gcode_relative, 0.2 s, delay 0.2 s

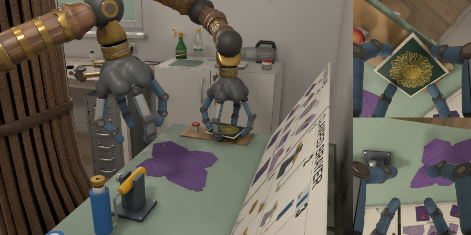R 550 -197 165, 10 18 -98, 52 83 21, 80, tips 0 -50 179, 50 0 179, 0 50 179, -50 0 179. L 624 199 32, 0 0 -100, 5 100 1, 100, tips 0 59 179, 61 0 178, 0 -60 179, -59 0 178. Base. Camera 1005 -828 475, -46 82 -35, 88 48 -2

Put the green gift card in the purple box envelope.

T1 G91 G1 X0.0 Y0.0 Z0.0 A0.0 B0.0 C0.0 S80.4
T2 G91 G1 X-0.9 Y0.0 Z5.3 A0.0 B0.0 C0.0 S84.6
